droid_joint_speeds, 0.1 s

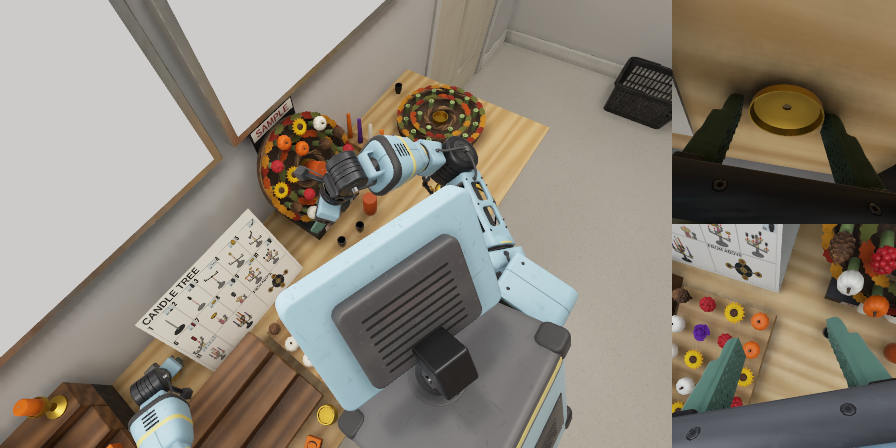R joints 125 41 -67 106 -90 95 35, 526 -159 346, 36 22 -91, 50 -87 -1, 70. L joints 105 40 -97 50 -94 50 13, 712 422 16, 42 1 -91, 0 100 1, 66. Torso joints 412. Base. Camera 160 100 1113, 36 -30 -88, -78 -62 -11

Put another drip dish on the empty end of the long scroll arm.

[0.00, 0.00, 0.00, 0.00, 0.00, 0.00, 0.00, 0.37, 0.00, 0.00, 0.00, 0.00, 0.00, 0.00, 0.00, 0.76, 0.000, 0.000, 0.000, 0.00]
